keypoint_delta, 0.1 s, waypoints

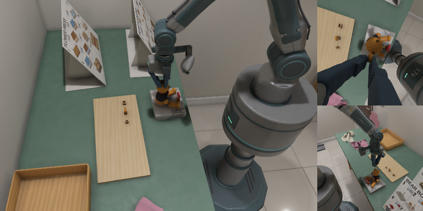R 63 781 764, 5 100 2, 98 -6 19, 8. Base. Camera 970, 4 77 64, 100 -5 0

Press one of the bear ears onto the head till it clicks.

R507506508511499498495500495 B501501500
